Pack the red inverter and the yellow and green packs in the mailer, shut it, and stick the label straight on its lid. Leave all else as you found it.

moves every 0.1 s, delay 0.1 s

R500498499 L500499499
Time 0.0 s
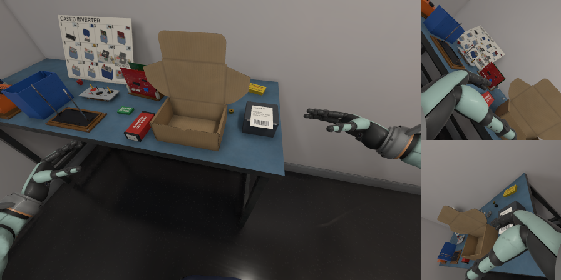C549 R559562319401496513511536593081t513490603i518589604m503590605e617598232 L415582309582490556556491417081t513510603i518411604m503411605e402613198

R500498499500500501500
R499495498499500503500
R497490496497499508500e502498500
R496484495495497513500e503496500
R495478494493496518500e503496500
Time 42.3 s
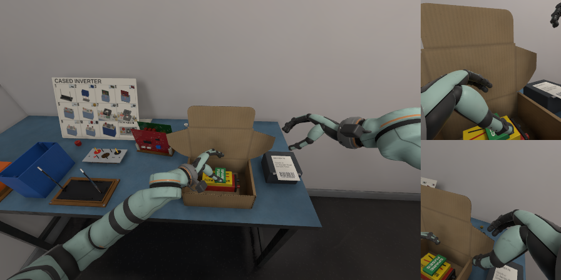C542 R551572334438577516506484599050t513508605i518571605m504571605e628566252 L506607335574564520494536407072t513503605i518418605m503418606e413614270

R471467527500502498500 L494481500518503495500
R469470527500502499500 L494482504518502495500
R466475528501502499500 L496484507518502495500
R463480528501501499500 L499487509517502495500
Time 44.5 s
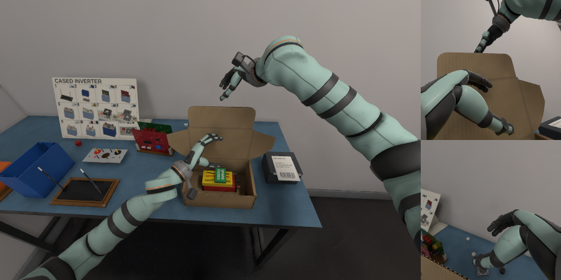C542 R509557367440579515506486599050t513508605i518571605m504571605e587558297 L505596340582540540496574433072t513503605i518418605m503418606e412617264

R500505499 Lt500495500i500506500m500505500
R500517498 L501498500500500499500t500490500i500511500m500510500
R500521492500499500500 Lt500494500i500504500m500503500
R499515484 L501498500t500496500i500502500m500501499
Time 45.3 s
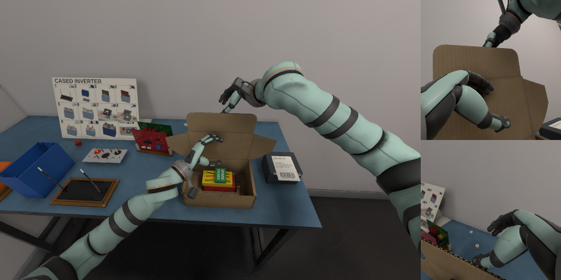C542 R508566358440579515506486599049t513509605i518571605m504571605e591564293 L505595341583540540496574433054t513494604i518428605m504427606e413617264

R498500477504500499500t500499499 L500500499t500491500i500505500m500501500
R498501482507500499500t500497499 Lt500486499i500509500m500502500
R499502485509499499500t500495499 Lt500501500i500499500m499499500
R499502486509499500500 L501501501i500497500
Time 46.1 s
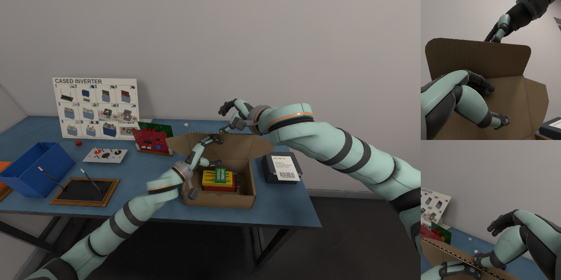C542 R507569344441574532504463593047t513511604i518571605m504571605e598573288 L505596341583539540496575434048t513491605i518430605m505431605e413618264

R498510490508497500500t499491500 L500505502
R498509492508495500500 L500505502
R498508493507494500500t499491500 L500505502
R498507495506494500500t499491500 L500505502m498497500
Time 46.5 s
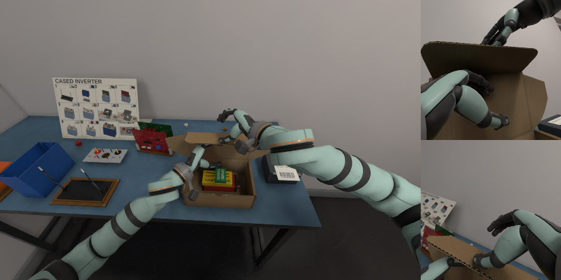C542 R506573340439570537499453588048t513510604i518571605m504571605e600579284 L505599342583539540496575434049t513492605i518430605m503429606e414618263

R499507496506493500500t498491500 L500505502
R499508497507493501500 L500505502
R499509497507494501500 L500504502
R499508497507494501500 L500504501
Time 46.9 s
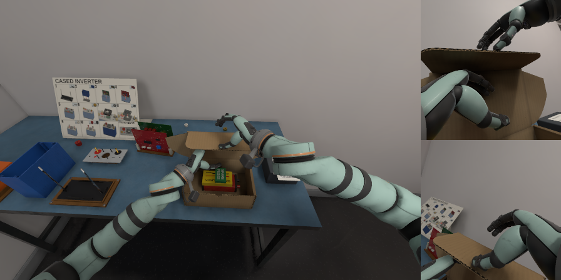C542 R506576339435566538491444582051t513506605i518571605m504571605e603583280 L505601342583539540496575434050t513492605i518430605m503428606e415619263

R499507498507494501500 L494505498
R499507499506495501500 L485506494501503501500m499499500
R499506500505497500500t498497499 L475505488502505502500
R499504500504497500500t498499499 L466503484503506502500m501502500
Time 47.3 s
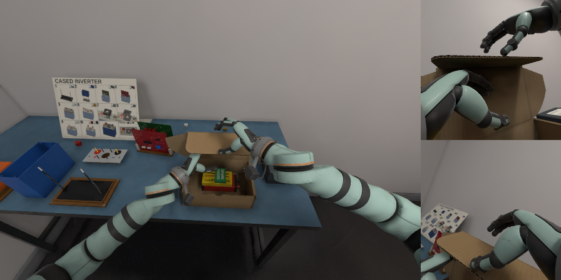C542 R505579338431561538486437576054t513503605i518571605m504571605e604587276 L501604340583540538493576435051t513492605i518430605m502427606e411618261

R500504500504497501500t498500500 L459499481502508504500m502502500
R500505500505496501500t498501500 L455494479499509506500
R500507501506495501500t498501500 L455490481497509507500
R501509502507494502500t498502500 L458486486495511509500
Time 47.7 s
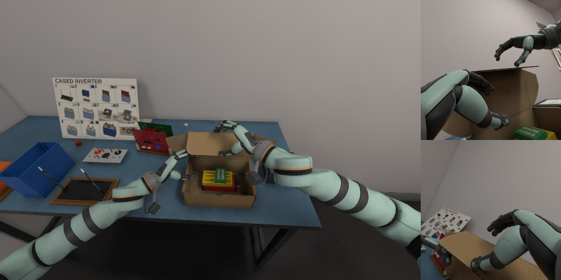C542 R505581337428558538482432571053t513505604i518571605m504571605e605589274 L483604332584546529481575437050t513492605i518430605m503429606e390606257

R501509503508494503500 L464483490494513511500
R501510504509494504500t498501500 L470481494493513511500
R501509504508494503500t499501500 L475479497492512511500
R501509504508494503500 L480478498492512512500e495428515
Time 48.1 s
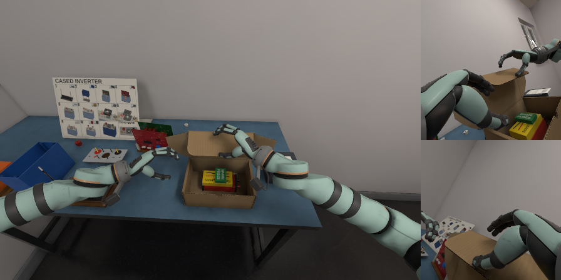C542 R505585339422550537479423560050t512508604i518571605m504571605e605594270 L468597328579561509458564436050t513492605i518430605m504429606e372574261

R502505503506493501500 L483477499493512513500e501441511
R504499501503493498500 L486477501496512514500
R507491498500492494500 L490478503499512514500
R511484495496490490500t498498500 L493480505500512514500
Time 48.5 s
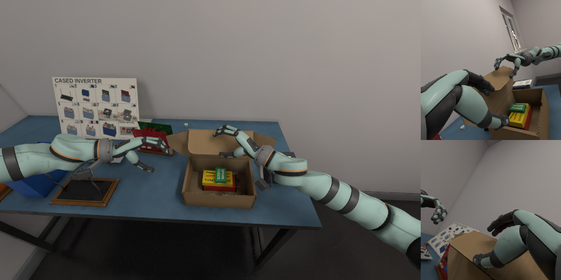C542 R506586339419549532472420553048t513509604i518570605m504571605e606592270 L460588327565575491436549441050t513492605i518430605m504429606e371547265

R515479495494490487500t498497500 L494481507500512513500
R517477495493491486500 L495483509501511512500
R518477495494491485500 L496485509502510510500
R519478496494490485500 L497485509502511509500
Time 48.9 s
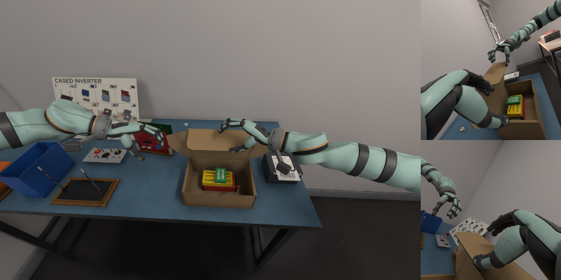C542 R512578336426566516451431553050t512508604i518570605m504571605e615561276 L457582331548586482419536454050t513492605i518430605m504429606e375539270

R519481498496490485500 L498486509503512507500
R520485501499489485500t501500500 L500488510505512505500
R519488504501488486500 L502489510506513504500
R518491505503487487500t501501500e488476502 L504490509507513503500
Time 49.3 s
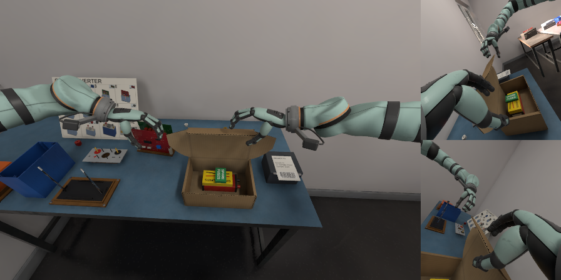C542 R521572336440580503430446546051t512507604i518570605m504571605e612530275 L455577335536591480409529472050t513492605i518430605m504429606e380537277

R516493506504486488500 L506492507508512503500
R515494506505486489500 L508492507508512503500
R514494506506485490500 L508493507508512502500
R514495507507484492500 L508494508509512501500
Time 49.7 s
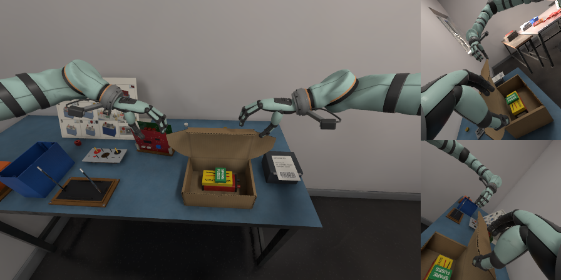C542 R528570338455589497414457526050t512508604i518570605m504571605e608522276 L458573339528595484404527493050t513492605i518430605m504429606e385536284

R514496508507484494500 L509496509509513501500
R514498508507484497500 L510497509509514500500
R514501508507484499500 L510499510509514498500
R513505508508484500500 L510503511509514496500
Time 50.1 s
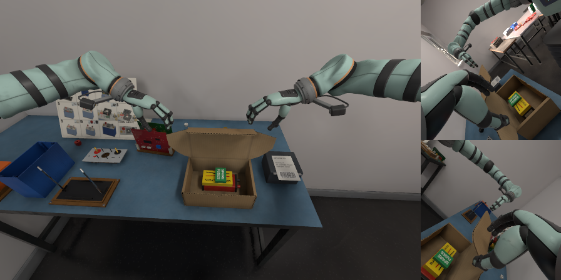C542 R535569342462592497408462499050t512508604i518570605m504571605e603522281 L462572344526596492405527517050t513492605i518430605m504429606e392536290

R512508508509484501500 L510506511508514495500
R511511508509485502500 L511507511508514493500
R509514508508485503500 L511509511507514492500
R508515508508486503500 L511511510506513491500
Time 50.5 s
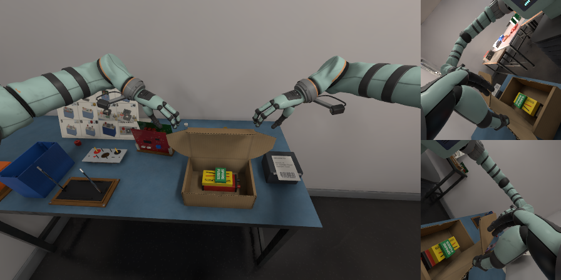C542 R540574346460592500412462472050t512508604i518570605m504571605e599529286 L466576350534594497414532541050t513492605i518430605m504429606e400540297

R507515507508488503500 L510511509506511491500
R505512505506489503500 L508509507505509493500
R503507502504493502500 L505505503503506496500
L502501500502503498500
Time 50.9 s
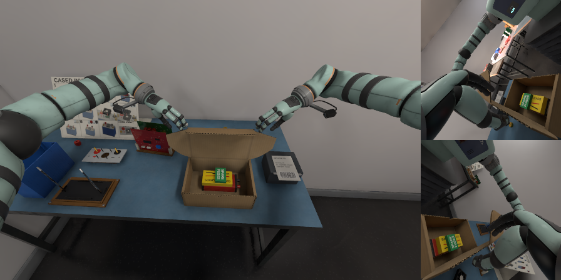C542 R543580350455589501421461453050t512508604i518570605m504571605e593536292 L471580354544590497427538556050t513492605i518430605m504429606e409546302

L500499498
hold
hold
hold
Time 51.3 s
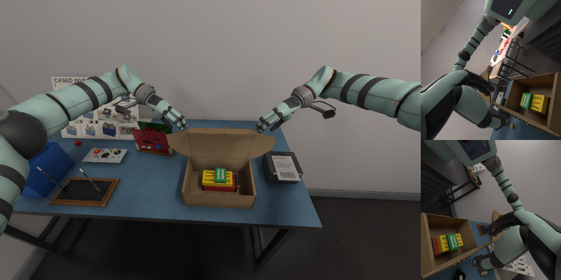C542 R543580350455589502421462452050t512508604i518570605m504571605e593537293 L471581354545589497428538558050t513492605i518430605m504429606e411547303

R500499499
R501500498 L500499498
L500499497
R500498498
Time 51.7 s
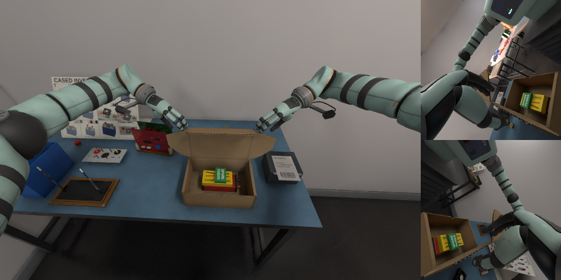C542 R543581350455589502421462452050t512508604i518570605m504571605e593537292 L471581354545589497428538558050t513492605i518430605m504429606e411547303

hold
hold
R499508502499499500500 L501507501498499501500
R498517504497499500500 L501515503496499501500
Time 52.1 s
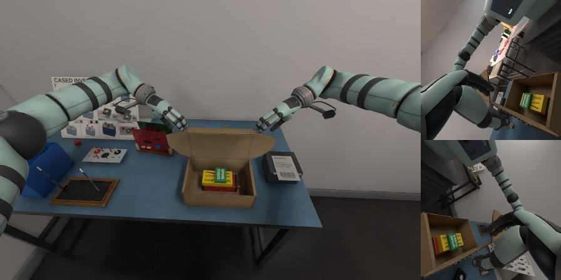C542 R543581350455589502421462452050t512508604i518570605m504571605e593537293 L471581354545589497428538557050t513492605i518430605m504429606e411547303

R498521503 L500520503497499500500
R499520500499502500500 L500519500499497500500
R499511496500507500500 L501511496500492500500
R499502494501512500500 L501503494500487499500
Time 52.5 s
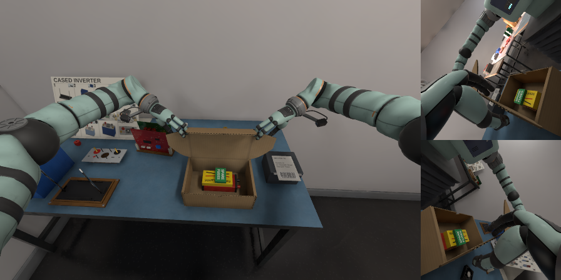C542 R542590352455589499421460454050t512508604i518570605m504571605e589544295 L471590355545589495425540552050t513492605i518430605m504429606e413551304

R499498493501515501500 L500499493500485498500
R499499493500516502500 L500498493501484498500
R499500494500517503500e522495484 L501499494501483498500
R499500494501517503500e521494483 L501500494500483497500
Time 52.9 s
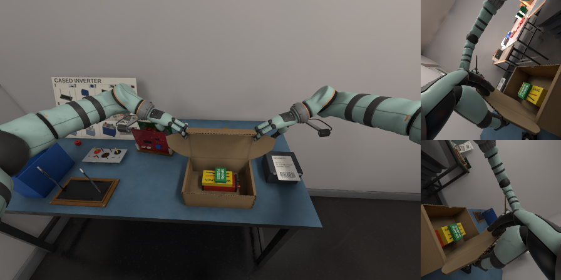C542 R542591350455589510413459473050t512508604i518570605m504570605e600541289 L471591354546589506416541534050t512492605i518430605m504429606e401553299

R499500493502516503500t501501500 L501500492501484496500
R498500492502516504500 L501501492501484496500e480501484
R498500492502516505500m499501500 L501501492501484495500
R498501492502516505500t502500500 L501501492502484495500
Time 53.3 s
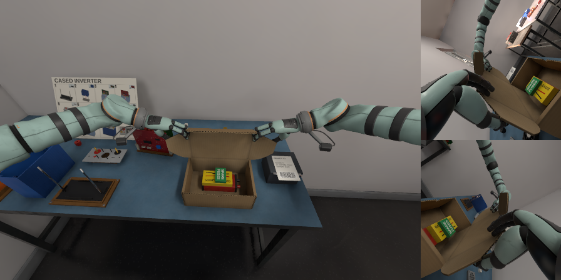C542 R541591348454586524411454495049t511508604i518570605m504570605e610539281 L472592352548586519412546513049t511492604i518430605m504430606e391554291

R498501491502517505500 L502501492502484495500m499500499
R497501491503517506500t503500500 L502501492503484494500t502501500
R496502492504517507500 L503502491504484493500t503501500
R496502492505517508500 L503501491504483492500
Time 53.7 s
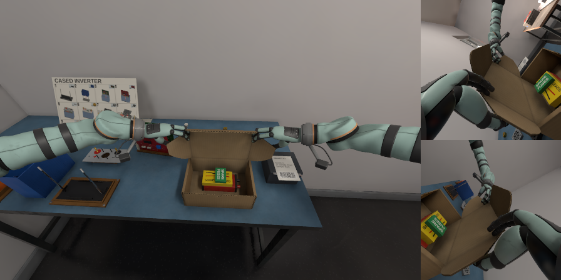C542 R540592346455581539417447515050t512508604i518570605m504571606e618542272 L473593349548581534416553494050t511492604i518430605m504428605e383555284

R496502492505517507500t503500501m499500499 L503501492504483492500t503500500m499501500
R495502493505516507500 L503501493504484492500
R494502494505517507500 L504501493503483493500
R493502494504517507500m500499500 L505502494503483493500t503499500m499502500
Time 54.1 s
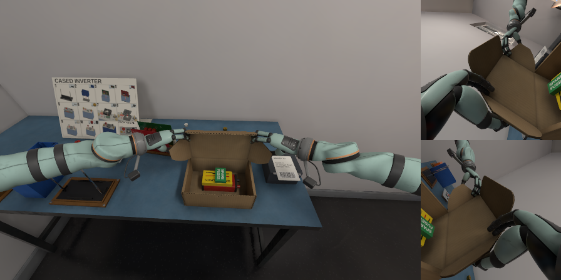C542 R538594343459573555428437530051t512508605i518570605m503572605e623556264 L474593347547573550426563477051t512493604i518430605m504428605e379559278

R493501494504517508500t501502500i500498500 L506501494503483492500
R492500495504515509500t501507499i500495500m501497500 L507501494502485491500m499503500
R492499496503511512500t501511499i500492500m501496500 L507499494502489489500
R492498496504507513500i500494500m500496500 L507498494502493487500m500503499
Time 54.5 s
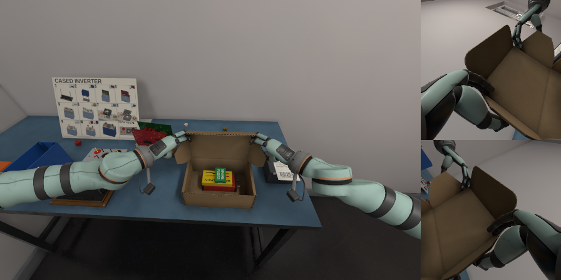C542 R535594341464565567448426543045t511510604i518566605m504571605e620586255 L477594344543565563444574462051t512493604i518430605m503429606e380568277

R490496496507503513500t502506500i500499500 L508497494505498487500t503498501e506535492
R489496495509499512500t502502500i500503500m500499500 L510496493508501488500
R489495494511497510500t502496500i500505500 L510495492510503489500m501499500
R492495494512497508500t502493500i500506500m500503500 L507495493511503491500
